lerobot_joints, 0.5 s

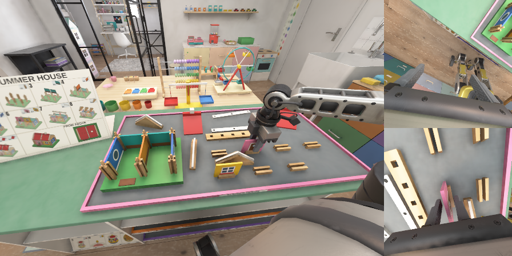R joints 73 92 -85 121 -96 80 -42, 314 -397 49, 0 0 -100, -95 32 0, 30. L joints 20 115 17 125 -47 104 -140, 243 323 318, 0 0 -100, 0 -100 0, 110. Torso joints 358. Base. Head -25 42. Camera 116 -35 438, 67 -32 -67, -42 -91 0
{"right_j1.pos": 73.3, "right_j2.pos": 92.2, "right_j3.pos": -85.1, "right_j4.pos": 121.3, "right_j5.pos": -95.5, "right_j6.pos": 79.7, "right_j7.pos": -41.6, "right_grip.pos": 27, "left_j1.pos": 20.4, "left_j2.pos": 115.3, "left_j3.pos": 17.1, "left_j4.pos": 125.1, "left_j5.pos": -46.9, "left_j6.pos": 104.2, "left_j7.pos": -140.0, "left_grip.pos": 100, "t1.pos": 358.4, "forward.pos": 0.0, "left.pos": 0.0, "turn_left.pos": 0.0, "pan.pos": -25.0, "tilt.pos": 41.9}

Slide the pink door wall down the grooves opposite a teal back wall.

{"right_j1.pos": 73.3, "right_j2.pos": 92.1, "right_j3.pos": -85.1, "right_j4.pos": 121.3, "right_j5.pos": -95.5, "right_j6.pos": 79.6, "right_j7.pos": -41.6, "right_grip.pos": 0, "left_j1.pos": 20.3, "left_j2.pos": 115.3, "left_j3.pos": 17.1, "left_j4.pos": 125.1, "left_j5.pos": -46.9, "left_j6.pos": 104.1, "left_j7.pos": -140.0, "left_grip.pos": 100, "t1.pos": 358.4, "forward.pos": 0.0, "left.pos": 0.0, "turn_left.pos": 0.0, "pan.pos": -25.0, "tilt.pos": 41.9}
